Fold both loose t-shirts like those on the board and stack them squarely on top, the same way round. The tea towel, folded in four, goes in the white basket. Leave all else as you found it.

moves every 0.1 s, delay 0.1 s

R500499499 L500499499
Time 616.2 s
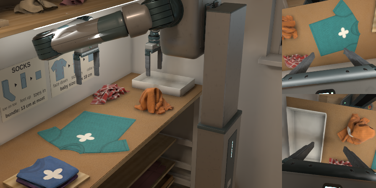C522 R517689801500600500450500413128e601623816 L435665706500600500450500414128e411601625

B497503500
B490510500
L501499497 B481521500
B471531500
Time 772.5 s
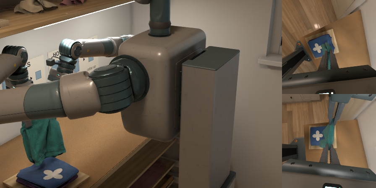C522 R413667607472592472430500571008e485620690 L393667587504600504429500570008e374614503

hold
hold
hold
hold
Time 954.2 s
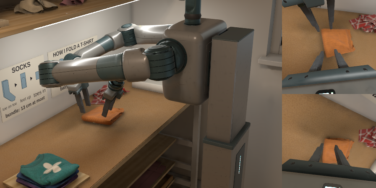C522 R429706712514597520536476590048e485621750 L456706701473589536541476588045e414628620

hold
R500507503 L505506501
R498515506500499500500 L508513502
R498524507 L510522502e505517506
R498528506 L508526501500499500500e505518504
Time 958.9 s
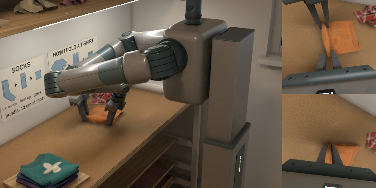C522 R429722714514597520535476590020e485631748 L458721703473589536541477588020e418639622

L500502500
R501502500500500500495 L500502501500500500496
hold
R501502500500500500491 L500502501
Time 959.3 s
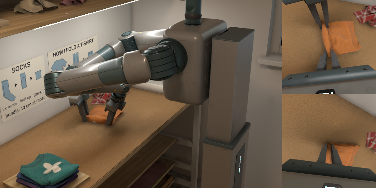C522 R429722715514597521535476590017e485631748 L458721703473589536541477588017e418639622

R501501500499500500491
R501500500500500500505 L500500500
hold
hold
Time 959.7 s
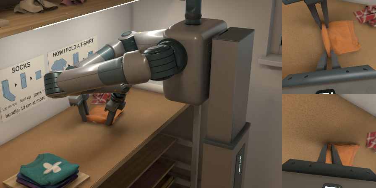C522 R429722714514597521535475590017e485631748 L458721703473589536541477588017e418639622

hold
hold
L501500500
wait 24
R501499501500500500492 L501500500500500500492
R501499501500500500492 L501500500500500500492
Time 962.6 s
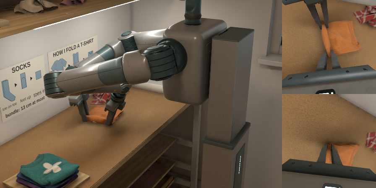C522 R429722715514597521535475590017e485631748 L458721703473589536541476588013e418639622

R501500500500500500494 L501500500500500500495
R500501500500500500494 L501500500500500500495
R500501500
hold
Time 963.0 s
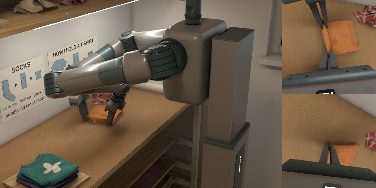C522 R429722715515597521535475590009e485631747 L458721703473589536541476588008e417639622

hold
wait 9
R501494501 L501494501
R502487502499500501500 L501487503
R503479505 L502479505
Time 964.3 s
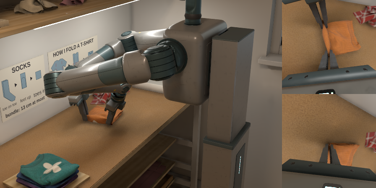C522 R429720715515597521535475590008e485630748 L458720703473589536541476588008e417638622

R504474506 L504475506e499484509
R505469507500500501500 L505471508e499480512
R505467508 L506469509
R506467510499500501500 L505468511499499501500
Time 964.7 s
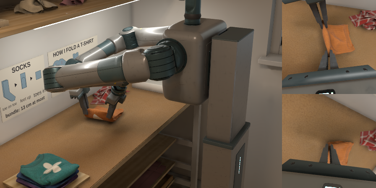C522 R430711717513597521535476590008e487624753 L459711706473589536541476588008e417632625

R506467512 L506468512498499501500
R507469515498501501500 L507469515e504477521
R508470515497501501500 L507471515497500501500
R508472516 L507472516
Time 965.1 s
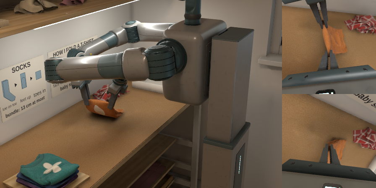C522 R432700722512598518536479591008e491618759 L461700710472590534540479589008e418625632

R508474516498500500500 L507475516498500501500
R507478515498500500500 L507478515498499501500
R506482513 L506482513
R504488508499500501500 L504488508
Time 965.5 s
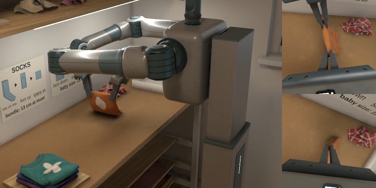C522 R434693727512598516536481591008e494614764 L463693715471590532540481590008e420621637

L503494504
R501498500500500500500
hold
L500499499
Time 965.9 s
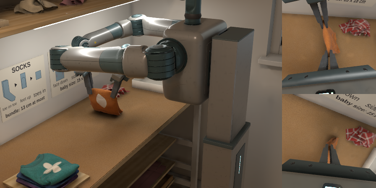C522 R434691729511598515536482591008e496612766 L464691717471590531540482590008e421619640

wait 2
R501499498 L501499498
hold
R501499498
hold
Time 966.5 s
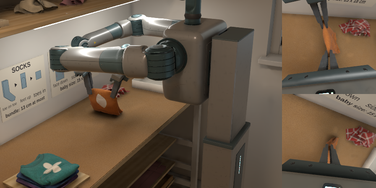C522 R434691728511598515536482591008e496613766 L463691717471590531540482590008e421619640

hold
Le500507498
Le500523494
Le502537492
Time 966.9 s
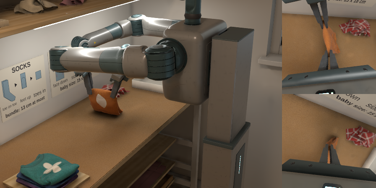C522 R435691728511598515536482591008e496613766 L464691717471590531540482590008e421619640

Le504545491
Le506546491
Le509546492
Le511546493
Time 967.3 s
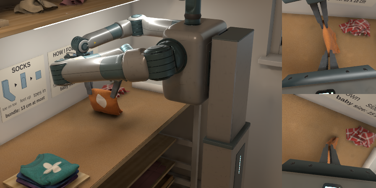C522 R434692728512598515536482591008e496613766 L464691717471591531540482590008e422632638

Le513544494
Le512537495
hold
hold
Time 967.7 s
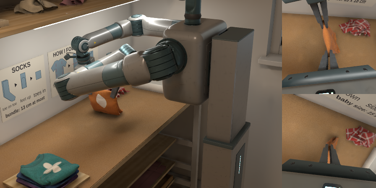C522 R434691728511598515536482591008e496613766 L463691716471591531540482590008e427649636

hold
hold
hold
Re500511499
Re502526499
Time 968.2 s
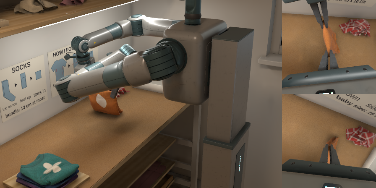C522 R434691728511598515536482591008e496613766 L463691717471590531540482590008e427649636

Re502535498
Re503538497
Re502539494
Re502539492
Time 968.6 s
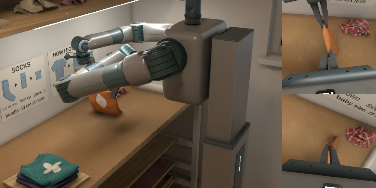C522 R434691728511598515536482591008e497625766 L463691717471590531540482590008e427649636

Re502538490
Re501530491
hold
hold
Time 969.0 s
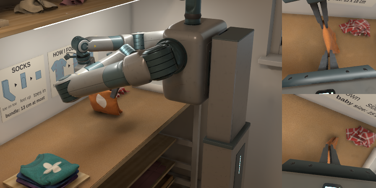C522 R434691728511598515537482591008e498636763 L463691717471590531540482590008e427649636

hold
R501499499
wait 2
R503493503500501500500e502492505 L502494502499501500500e497489503
R505488507499502501500e504482511 L505488505499503501500e495475509
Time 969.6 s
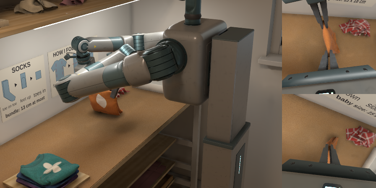C522 R435691728512598515537482591008e498636763 L464691717471591531540482590008e427648636

R507482512498504501500e507474516 L506482509499504501500e493462514
R509480514498505501500e509471518 L508480510498504501500e493460515
R509478514498505501500e509470517 L507479510498504501500e496464515
R509478514498505501500e510469517 L507479509498505501500e497463514
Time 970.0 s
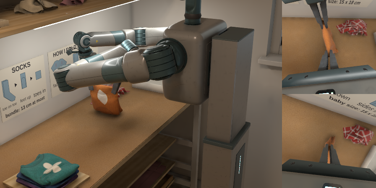C522 R437685733511599513541484590008e501626770 L465685720471591531544484588008e425636642

R509479513498506501500e511469516 L507479508498506501500e497462512
R509480513497506501500e511470515 L505480506498506501500e498468509
R508482512497507501500e511475513 L504482504498507501500e499478505
R508484511497509501500e511480511 L503485502498508501500e498485501
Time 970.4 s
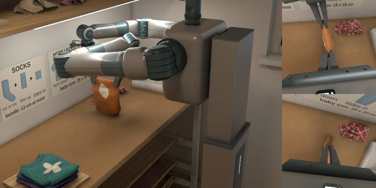C522 R440679738510599509547487587008e505616775 L467679723472591530551487585008e424625645

R507487509498512501500e511483510 L501487500498511501500
R507488509498514502500e510487509 L499489498498513502500
R507490508498515502500e511492509 L497489496498515502500
R507490508498515502500 L495490494498515502500
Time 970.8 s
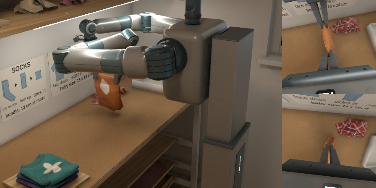C522 R442675741509599505560490579008e510611779 L467675723474591532562491578008e423620644

R508491508498516502500 L494491493498515502500
R507491507498517503500 L493492492498516502500
R507492506498517503500 L492492492498516503500
R507492505497517503500 L490492492498517503500
